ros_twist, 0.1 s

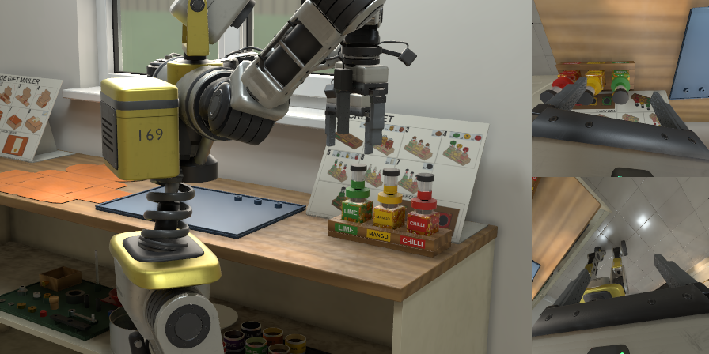R 279 -197 1180, 0 0 -100, 0 -100 0, 110. L 460 178 1079, 1 0 -100, -32 95 0, 110. Base. Camera -405 -1454 1427, 37 90 -23, 93 -37 1

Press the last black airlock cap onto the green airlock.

right_twist: {linear: {x: 0.000, y: 0.000, z: 0.000}, angular: {x: 0.00, y: 0.00, z: 0.00}}
right_gripper: {position: 0.110}
left_twist: {linear: {x: -0.154, y: -0.093, z: -0.004}, angular: {x: -0.04, y: 0.05, z: 0.45}}
left_gripper: {position: 0.110}
cmd_vel: {linear: {x: 0.000, y: 0.000}, angular: {z: 0.00}}
